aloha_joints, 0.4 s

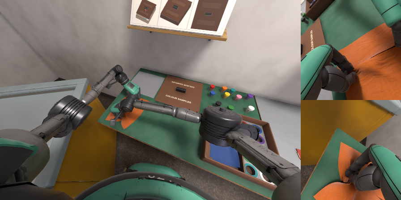R joints 62 -4 -90 72 50 -46 12, 388 244 18, 0 0 -100, 35 94 0, 0, tips 6 49 120, 17 51 126, 4 59 126, -12 48 122, -27 49 109. L joints 54 20 -34 45 75 -93 -103, 535 190 16, -1 -1 -100, 33 94 -1, 0, tips 16 -45 121, 17 -57 126, 4 -52 123, -13 -48 121, -27 -51 110. Torso joints 272. Base. Head 8 46. Camera 119 12 560, 62 10 -78, 14 -99 -1
[0.940, 0.356, -0.599, 0.783, 1.301, -1.625, -1.791, 0.00, 0.016, -0.045, 0.121, 0.017, -0.057, 0.126, 0.004, -0.052, 0.123, -0.013, -0.048, 0.121, -0.027, -0.051, 0.110, 1.077, -0.070, -1.570, 1.263, 0.864, -0.804, 0.216, 0.00, 0.006, 0.049, 0.120, 0.017, 0.051, 0.126, 0.004, 0.059, 0.126, -0.012, 0.048, 0.122, -0.027, 0.049, 0.109, 0.272, 0.000, 0.000, 0.000, 0.140, 0.803]

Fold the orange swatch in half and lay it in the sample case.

[0.934, 0.379, -0.588, 0.856, 1.308, -1.656, -1.741, 0.00, 0.018, -0.061, 0.113, 0.019, -0.038, 0.119, 0.005, -0.049, 0.122, -0.013, -0.049, 0.121, -0.027, -0.050, 0.110, 1.099, -0.056, -1.551, 1.312, 0.871, -0.845, 0.232, 0.00, 0.017, 0.063, 0.114, 0.020, 0.035, 0.119, 0.005, 0.049, 0.122, -0.012, 0.048, 0.122, -0.028, 0.050, 0.109, 0.272, 0.000, 0.000, 0.000, 0.141, 0.803]
